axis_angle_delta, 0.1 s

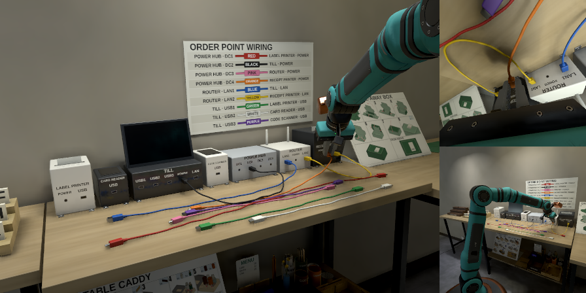R 830 -301 81, 54 -19 -82, 32 95 0, 11. Camera -97 413 330, 93 -32 -19, -34 -94 -5

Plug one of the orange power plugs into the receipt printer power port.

position: 2.1 -4.5 -0.5; rotation: -0.01 -0.03 1.00 13.5; gripper: 0.0
